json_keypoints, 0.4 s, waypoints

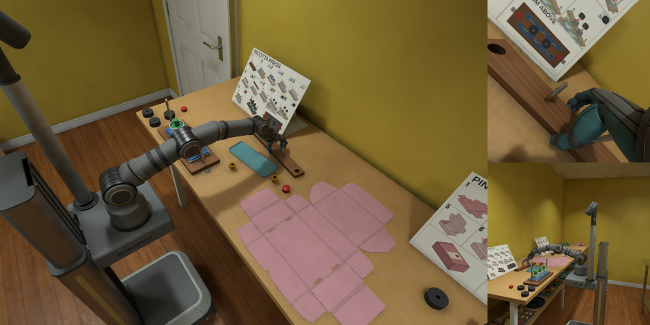R 720 -30 894, 0 0 -100, 100 -10 0, 46, tips 13 10 104, 20 68 105, 5 69 105. Base. Camera 42 -739 1780, 41 58 -71, 82 -58 0
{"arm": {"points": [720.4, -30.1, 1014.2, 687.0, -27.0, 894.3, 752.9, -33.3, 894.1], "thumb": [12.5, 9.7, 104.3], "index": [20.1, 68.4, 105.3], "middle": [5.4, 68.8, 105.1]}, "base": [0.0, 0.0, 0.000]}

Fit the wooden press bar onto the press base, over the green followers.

{"arm": {"points": [720.1, -29.7, 1017.6, 694.9, -27.8, 897.7, 744.3, -32.7, 897.5], "thumb": [14.5, 36.0, 99.2], "index": [19.1, 53.3, 103.1], "middle": [5.1, 56.6, 102.8]}, "base": [-0.4, 0.0, 0.000]}
